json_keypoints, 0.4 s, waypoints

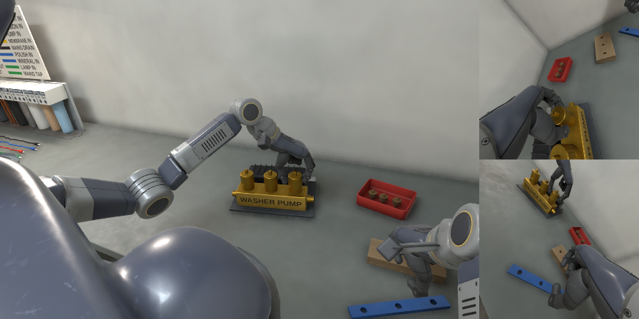R 447 -339 96, 0 0 -100, 84 54 0, 22, tips 17 21 107, 17 72 108, 6 44 74, -10 40 66, -21 39 59. L 638 -37 103, 0 0 -100, -61 79 0, 37, tips 15 -22 124, 24 -73 125, 6 -73 126, -10 -41 59, -21 -40 53. Base. Camera -1 -334 594, 69 51 -51, 54 -84 -11
{"right": {"points": [447.1, -338.6, 216.1, 429.7, -349.9, 96.1, 464.6, -327.3, 96.1], "thumb": [16.6, 21.4, 106.8], "index": [16.7, 72.3, 107.5], "middle": [5.9, 43.5, 74.2], "ring": [-10.1, 40.3, 66.1], "little": [-21.2, 39.0, 59.2]}, "left": {"points": [638.2, -37.0, 223.0, 620.7, -14.4, 103.0, 655.5, -59.1, 102.9], "thumb": [14.9, -21.7, 124.2], "index": [23.8, -73.3, 125.4], "middle": [5.6, -73.3, 125.5], "ring": [-9.8, -40.8, 58.6], "little": [-21.5, -40.3, 53.2]}, "base": [0.0, 0.0, 0.000]}

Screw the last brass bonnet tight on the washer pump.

{"right": {"points": [447.0, -338.8, 215.9, 429.7, -350.1, 95.9, 464.5, -327.6, 95.9], "thumb": [17.2, 21.2, 106.5], "index": [16.7, 72.5, 107.6], "middle": [5.9, 43.6, 74.3], "ring": [-10.1, 40.3, 66.6], "little": [-21.6, 39.0, 58.7]}, "left": {"points": [639.3, -37.7, 223.4, 607.2, -35.9, 103.6, 670.4, -39.2, 103.3], "thumb": [14.8, -18.4, 124.1], "index": [23.9, -76.0, 125.3], "middle": [6.6, -76.1, 125.6], "ring": [-9.7, -40.8, 62.9], "little": [-21.4, -39.3, 58.2]}, "base": [0.0, -0.1, 0.000]}
